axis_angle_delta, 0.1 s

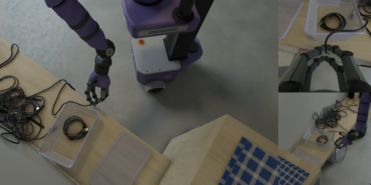R 363 391 40, 36 56 -74, 85 -53 0, 0, tips 18 -4 147, 18 11 147, -18 4 148, -18 -7 148. Camera 215 653 787, -7 -34 -94, -99 17 1

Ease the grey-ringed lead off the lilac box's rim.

position: 0.7 -0.9 0.7; rotation: -0.56 0.43 -0.71 2.4; thumb: 0.0 1.3 -0.7; index: 0.0 -2.0 -0.9; middle: 0.0 -2.1 -1.1; ring: 0.0 2.0 -1.0
